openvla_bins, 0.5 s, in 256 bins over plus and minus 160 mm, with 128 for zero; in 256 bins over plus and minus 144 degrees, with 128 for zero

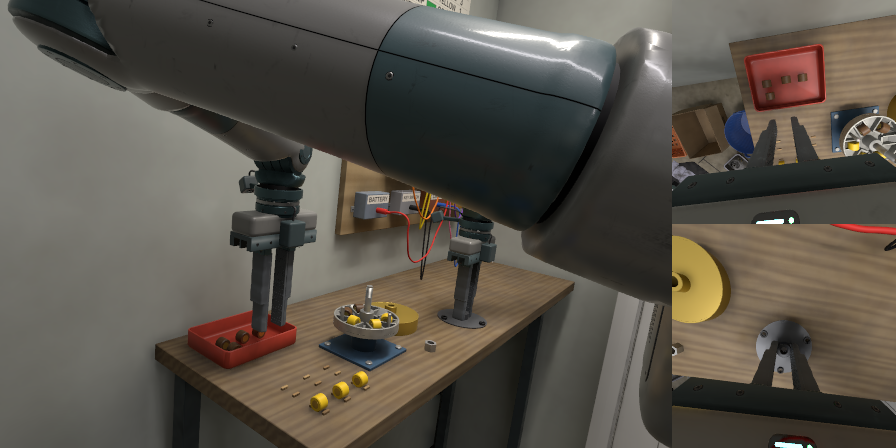R 272 189 981, -10 98 18, 64 -8 76, 24. L -101 144 693, -10 98 18, 64 -8 76, 27. Base. Camera 349, 9 -98 -18

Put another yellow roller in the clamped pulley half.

128 128 128 128 128 128 0 210 145 110 128 128 128 54 128 128 128
